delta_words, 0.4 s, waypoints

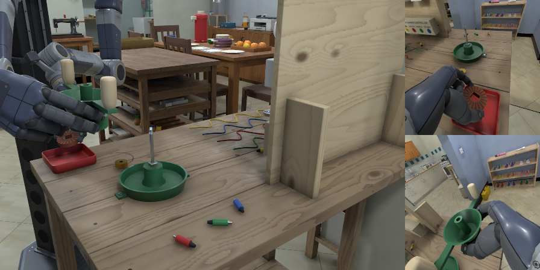R -179 160 502, 62 53 58, 68 0 -73, 49, tips 14 13 125, 23 78 126, 5 77 125, -10 43 56, -22 41 51. L -335 316 824, -15 87 -48, -95 0 30, 35, tips 14 -12 124, 15 -79 125, 6 -45 63, -10 -43 55, -22 -42 51. Base. Camera 1209, 0 36 93, 100 0 0

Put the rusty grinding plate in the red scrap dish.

R up 2 tipaway 0 close 15t505530493i499485498m500485496r500500500l501500500 L left 6 down 3 away 1 tipaway 1 cw 1 close 16t501485499i501515497m500500500r500500500l500500500 B500500500
